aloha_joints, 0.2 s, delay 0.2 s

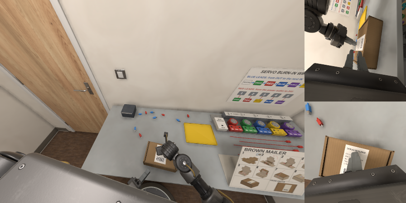R joints 10 5 -52 100 -9 -82 34, 402 20 898, 34 18 -93, 47 -89 0, 0. L joints -7 28 -94 96 69 9 -72, 240 78 921, 88 -46 -13, -14 2 -99, 12. Torso joints 943. Base. Camera 129 21 1640, 68 18 -71, 26 -97 0
[-0.131, 0.480, -1.649, 1.673, 1.196, 0.163, -1.255, 0.11, 0.167, 0.086, -0.901, 1.751, -0.154, -1.430, 0.596, 0.00, 0.943, 0.000, 0.000, 0.000]

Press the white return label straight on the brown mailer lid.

[-0.168, 0.505, -1.636, 1.713, 1.196, 0.196, -1.285, 0.11, 0.171, 0.142, -1.020, 1.784, -0.103, -1.420, 0.669, 0.00, 0.942, 0.000, 0.000, 0.000]
